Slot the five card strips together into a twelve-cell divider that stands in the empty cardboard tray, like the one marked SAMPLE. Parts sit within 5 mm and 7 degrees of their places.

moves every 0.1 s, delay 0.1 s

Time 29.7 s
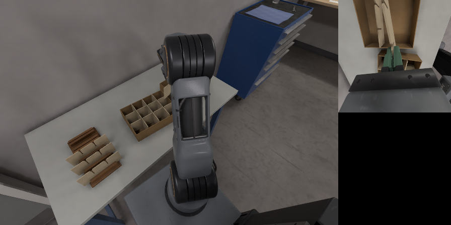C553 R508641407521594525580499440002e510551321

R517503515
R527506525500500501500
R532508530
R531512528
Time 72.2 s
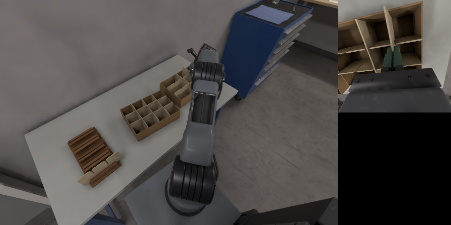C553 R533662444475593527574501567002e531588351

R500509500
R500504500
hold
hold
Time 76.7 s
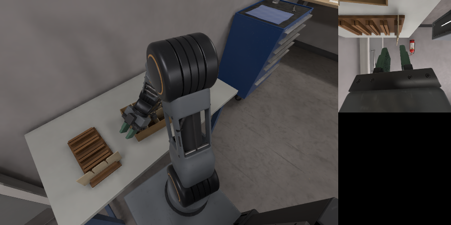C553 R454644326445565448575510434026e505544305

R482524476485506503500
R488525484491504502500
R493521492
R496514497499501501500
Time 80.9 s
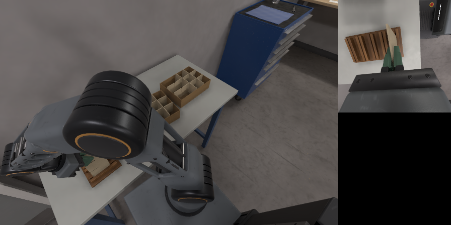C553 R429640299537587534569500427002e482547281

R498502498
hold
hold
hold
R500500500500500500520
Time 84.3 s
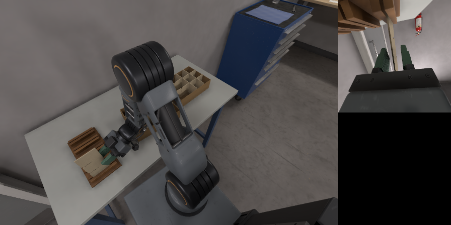C553 R434654304432538437568499427030e487553314

R498503497497499503500
R499501498
hold
hold
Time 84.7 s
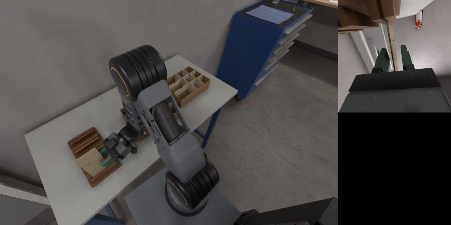C553 R433655303431532435569499427030e484557318

hold
hold
R498501499501500500470
R497501497
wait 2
R500500500
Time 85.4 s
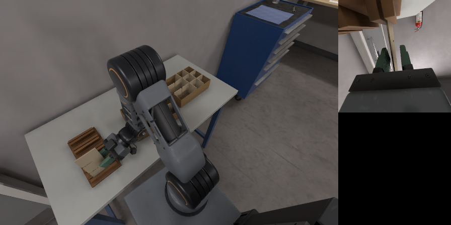C553 R432655302431533435568500427023e483557317

hold
hold
hold
hold
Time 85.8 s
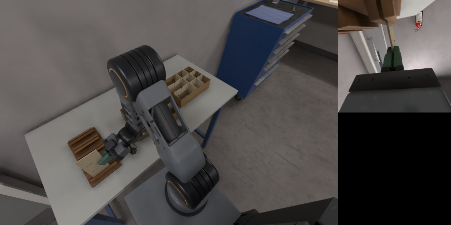C553 R432655302431533435569500427002e483557317

hold
R500490500
R501478501501500499500
R505468504505500495500
R509465508509501490500
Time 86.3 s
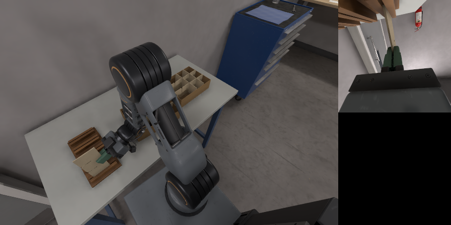C553 R433648303432537436568499427002e489550311

R513465512513500486500
R516469515516499484500
R517475525519497486500
R518483534521494489500
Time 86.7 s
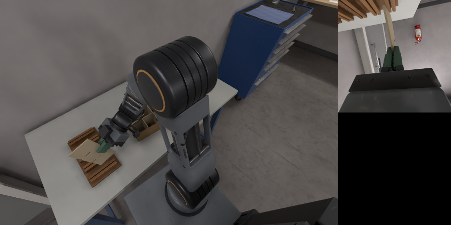C553 R438635309442560445569501428002e503542296

R519490544522491493500
R519495549523489497500
R520497553524488499500
R522498556525488500500
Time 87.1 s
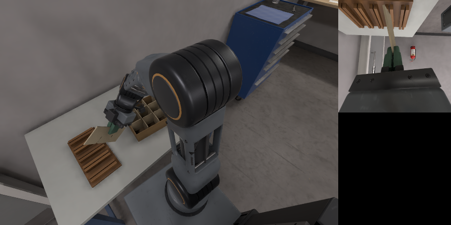C553 R446631327453579461578517440002e509540291

R524498558525489501500
R525498559524489502500
R528499559523488502500
R531500559522487502500
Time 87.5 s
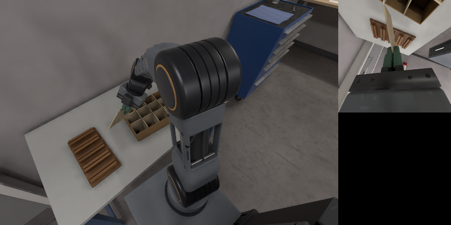C553 R457630354454588485586539466002e510541296

R535500558521487502500
R538501556519487501500
R540503553517486500500
R543504549516485499500
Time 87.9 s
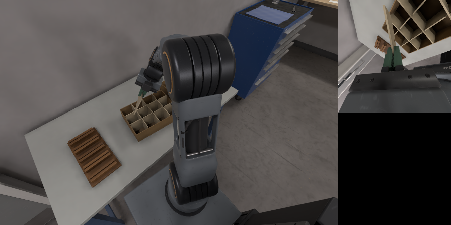C553 R472630378453588501588547495002e511543305

R547506546515483496500
R550507542514482494500
R551509537513481491500
R552511531513480489500
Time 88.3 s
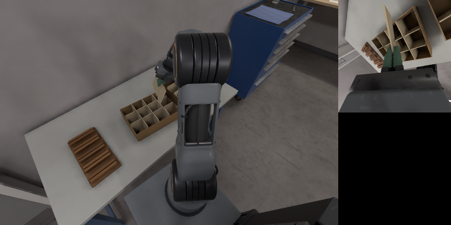C553 R490632394457590507588541523002e514546314

R552512525513480487500
R550511520513481486500
R546510516513482486500
R540510513511484488500
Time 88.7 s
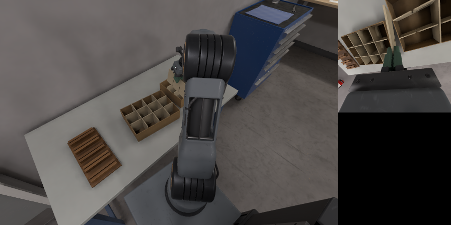C553 R511636404470594514583518553002e519550320

R530509510509488491500
R519506507506492494500
R511504503504495497500
R507502502502497498500
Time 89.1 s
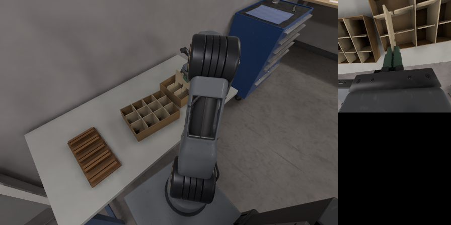C553 R522638408478595522575502566002e522551322

hold
hold
hold
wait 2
R493502508
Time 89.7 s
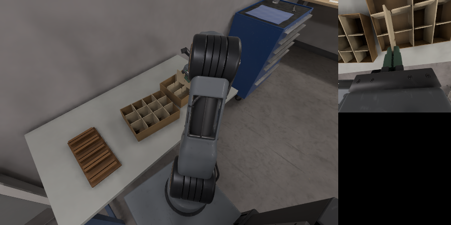C553 R523639409479595522574501567002e523551322

R485504517
R477507526501500501500
R473509530
R478512525
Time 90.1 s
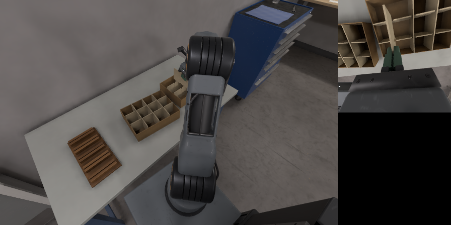C553 R516641416478595523574501567002e520557330

R486513516
R494511507
R498509502
R500509500
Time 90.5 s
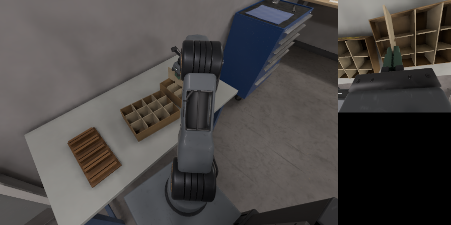C553 R510646422478595523574501567002e519561334

R500508500
R500507500
R500505500
R500503500
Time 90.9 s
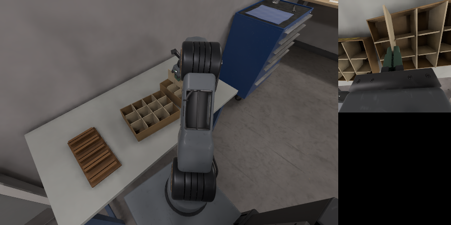C553 R510649422478595523574501567002e519561335

hold
hold
hold
R500506500
R500512500
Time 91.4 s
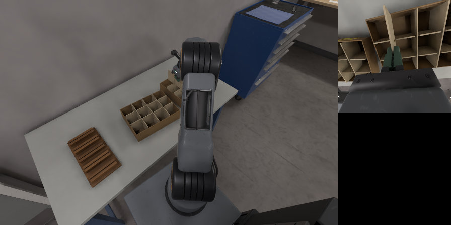C553 R510650422478595523574501567002e519562336

R500515500
R500515499
R500515499
R500517500
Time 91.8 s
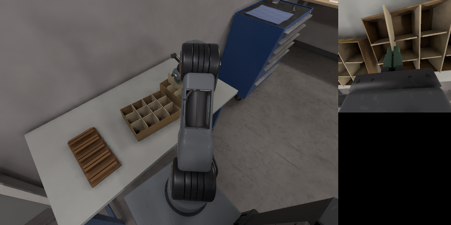C553 R510655422478595523574501567002e519564337

R500519500
R500520500
R500516499
R500510500
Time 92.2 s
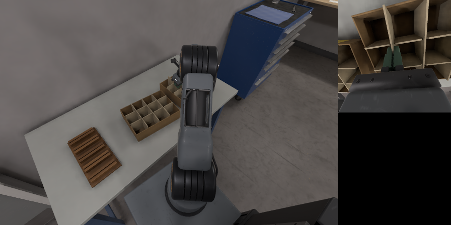C553 R510664422478595523574501567002e519568341

hold
hold
R500500501500500500500
hold
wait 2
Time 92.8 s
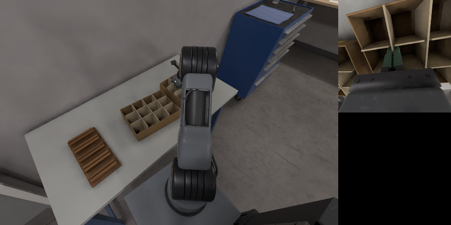C553 R510665422478595524574501567002e519568341

R500500500500500500515
hold
hold
hold
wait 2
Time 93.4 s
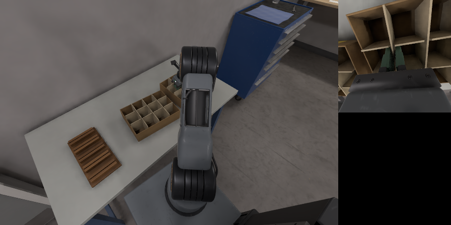C553 R510665422478595524574501568017e519568341

hold
hold
R500492499500500500509
R500483499
R500473498
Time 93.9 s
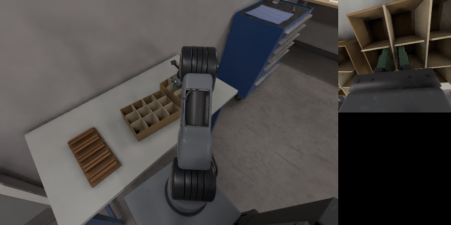C553 R510664422478595524574501567026e519567340

R501468495
R501465486
R501465476
R500466467
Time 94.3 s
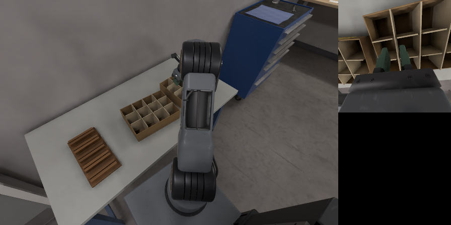C553 R511651419478595524574501567026e519560334

R500468463499500500534
R500471464
R501474468
R501481476
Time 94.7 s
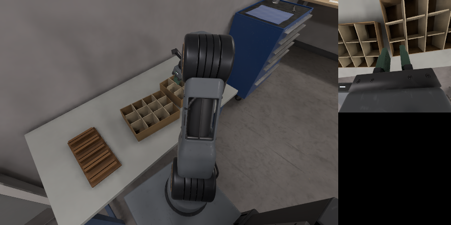C553 R511637405478595524574501567026e519549319

R500487484
R500493491
R500496494
hold
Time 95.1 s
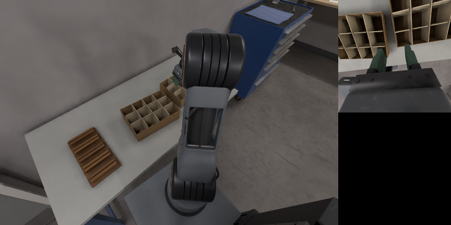C553 R511631398478595523574501567051e518545310

hold
hold
hold
hold
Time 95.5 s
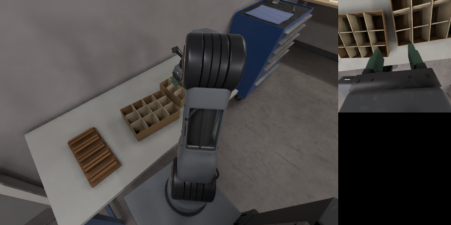C553 R511631397478595523574501567060e518544309

hold
hold
hold
hold
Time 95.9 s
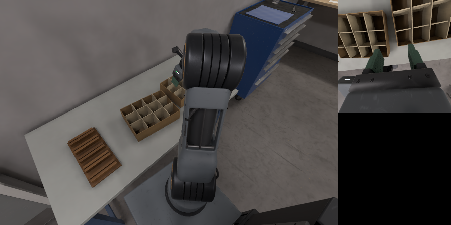C553 R511631397478595523574501567060e518545309

done
